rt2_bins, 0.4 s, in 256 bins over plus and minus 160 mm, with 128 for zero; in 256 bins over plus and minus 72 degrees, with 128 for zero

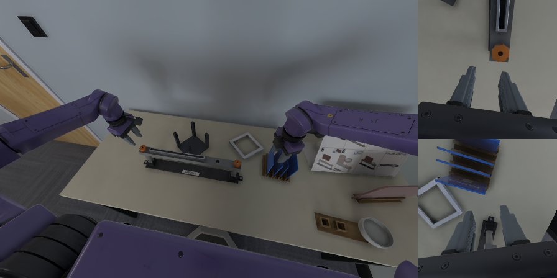R 467 -211 217, 2 -6 -100, -93 -36 0, 41. L 454 415 197, 7 -5 -100, -98 17 -8, 38. Base. Camera 124 13 707, 60 11 -79, 18 -98 0

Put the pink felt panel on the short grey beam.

0 144 54 143 124 126 126 143 137 144 132 124 126 157 151 128 128 128
